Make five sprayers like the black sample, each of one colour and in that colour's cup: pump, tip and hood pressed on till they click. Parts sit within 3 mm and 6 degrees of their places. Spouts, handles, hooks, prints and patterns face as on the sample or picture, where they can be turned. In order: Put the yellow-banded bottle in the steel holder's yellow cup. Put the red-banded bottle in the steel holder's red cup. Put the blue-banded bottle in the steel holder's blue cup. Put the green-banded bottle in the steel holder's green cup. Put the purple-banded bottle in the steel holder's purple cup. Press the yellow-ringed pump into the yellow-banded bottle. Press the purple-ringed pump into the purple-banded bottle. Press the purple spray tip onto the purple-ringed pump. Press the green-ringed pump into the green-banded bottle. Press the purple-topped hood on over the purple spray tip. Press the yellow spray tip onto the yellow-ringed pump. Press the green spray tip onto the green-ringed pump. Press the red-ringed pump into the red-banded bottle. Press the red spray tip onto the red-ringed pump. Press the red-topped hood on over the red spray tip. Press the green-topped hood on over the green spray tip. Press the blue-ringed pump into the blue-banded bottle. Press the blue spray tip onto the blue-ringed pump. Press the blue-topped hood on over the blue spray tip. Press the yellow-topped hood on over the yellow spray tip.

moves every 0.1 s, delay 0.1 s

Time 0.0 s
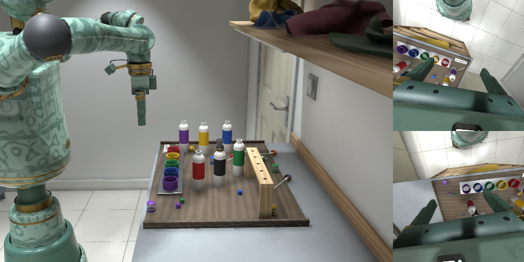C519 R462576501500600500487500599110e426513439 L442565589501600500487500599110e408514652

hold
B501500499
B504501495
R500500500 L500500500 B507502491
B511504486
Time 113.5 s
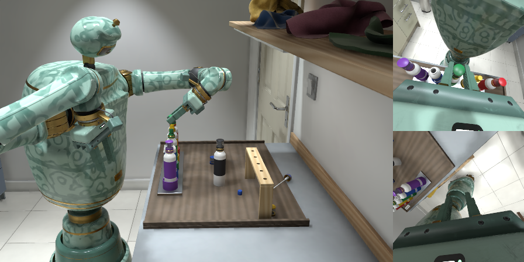C519 R447591453511596524458526413032e379568414 L477589544424565498497500600024e503567615

L497507501
L499512501
L500514500
L499514500
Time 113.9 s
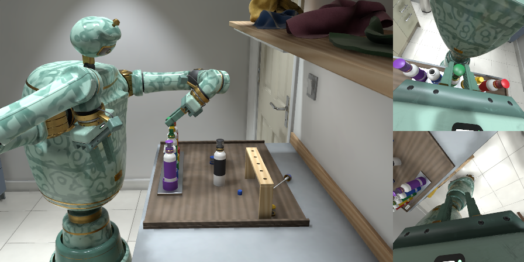C519 R446591453511596524458526413032e379568414 L475592544424565497497501600024e503569616

L499512500
L500510501
L500509501
L499507500
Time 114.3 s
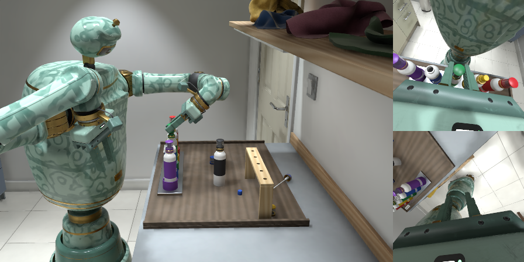C519 R446591453511596524458526413032e379568414 L475598544424565497497501600024e503572616

L498507500
L498508500
L498509500
L498511500
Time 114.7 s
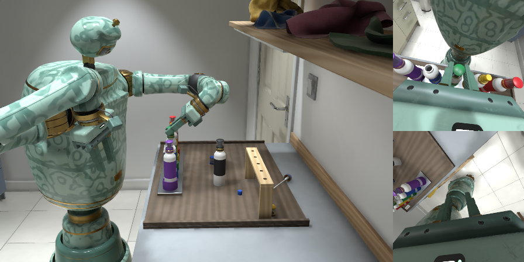C519 R446591453511596524458526413032e379568414 L475600544424565497497501600024e503573617

hold
hold
L499505500
L500501500
R500499500 L500500500
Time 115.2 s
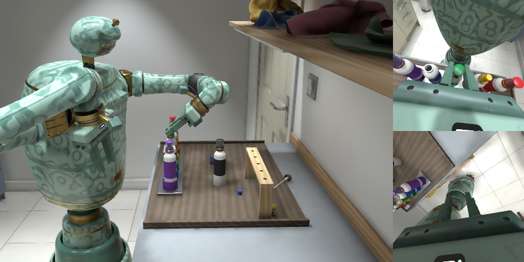C519 R446591453511596524458526413032e379568414 L475600544424565497497501600024e503573617

hold
hold
hold
L500500500500500500510
L500500500500500500508
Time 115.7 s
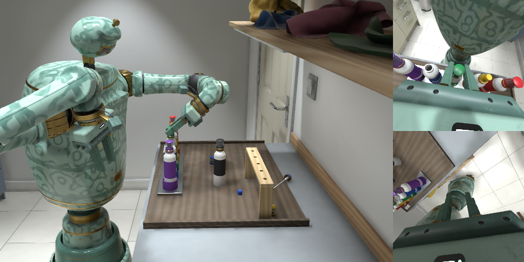C519 R446591453511596524458526413032e379568414 L475600544424565497497501600024e503573617

hold
hold
L500498501
L504495501
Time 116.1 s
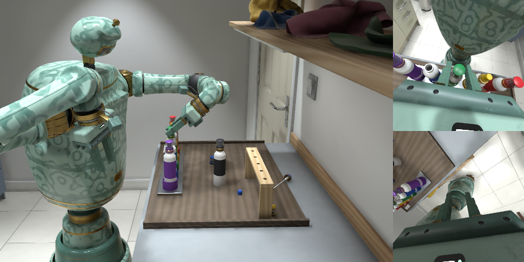C519 R446591453511596524458526413032e379568414 L475600544424565497497501600032e503573616

L509490501
L517483501502501496500
L523478504505501490500
L523481510508501481500
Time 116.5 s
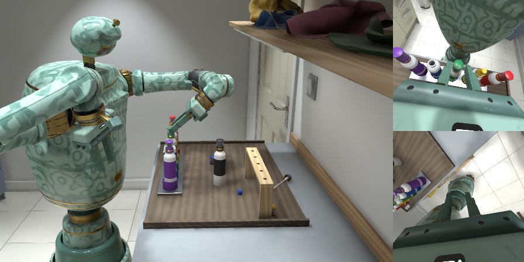C519 R446591453511596524458526413032e379568414 L481594545427568499498499600032e503569615

L521487519511502473500
L520491534512503469500
L519493546511503468500
L521496548510502469500
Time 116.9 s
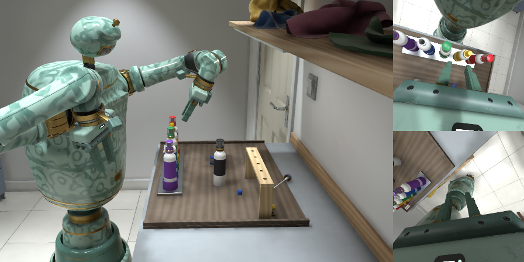C519 R446591453511596524458526413032e379568414 L490589556460591513497484599032e500550618

L522499542509502472500
L518501529506502480500
L512501517504501488500
L506501508502500494500
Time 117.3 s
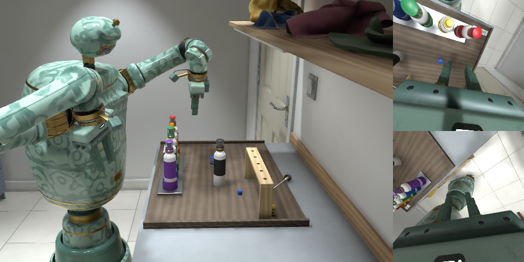C519 R446591453511596524458526413032e379568414 L499589572495597524491476597032e493539630

L501500503
hold
hold
B500499499
B502492493
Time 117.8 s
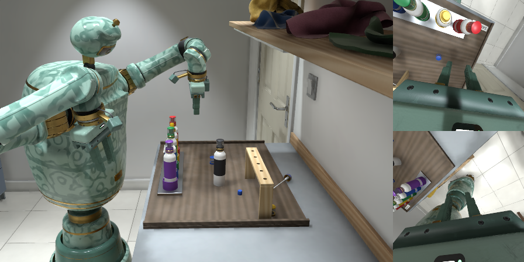C519 R446591453511596524458526413032e379568414 L500589573498597525490475596032e492538631

B506480482
L500499496 B509467470
B511456461
B513449455
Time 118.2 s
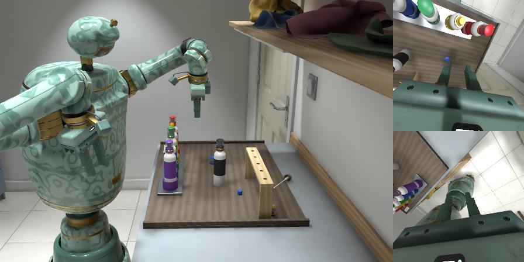C519 R441591443512597523453526415032e372568407 L501589560499597525496475597032e496539617

B513447452
B513449454
B512454460
B509464468
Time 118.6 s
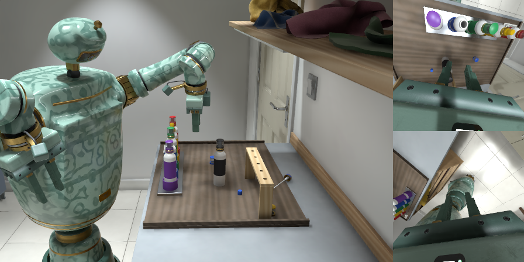C519 R424591412516596521442526423032e351568387 L500589520503597525509475596032e504538578

B506477479
B503490491
hold
hold
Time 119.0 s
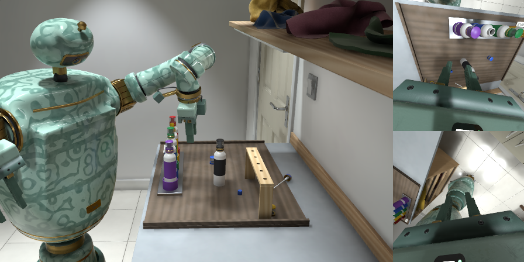C519 R414592399517596521437527427032e340568379 L497589500505597525516474595032e505538559

hold
hold
hold
hold
